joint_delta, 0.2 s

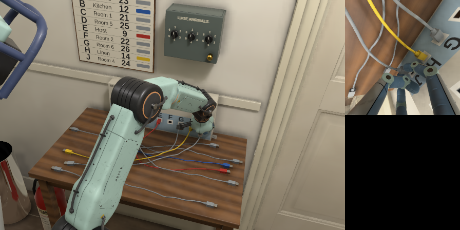R joints 24 21 89 29 34 -43, 603 -203 64, 48 0 -88, 88 2 48, 18, tips 0 25 110, 13 3 143, -12 3 143. Torso joints 83. Base. Camera -409 -289 843, 80 17 -57, 24 -97 6

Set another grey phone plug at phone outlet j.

R496507487488501507485t500500500i486497493m514498493 B500500500
